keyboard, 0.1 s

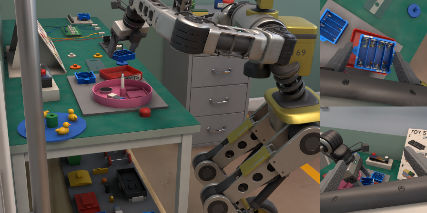R -46 214 1575, -73 7 -68, -67 -22 71, 110. L -114 410 1467, -31 86 40, 79 0 62, 76. Base. Camera 514, 1 38 92, 100 -3 0

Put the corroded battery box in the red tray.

L> f9 w1 x4
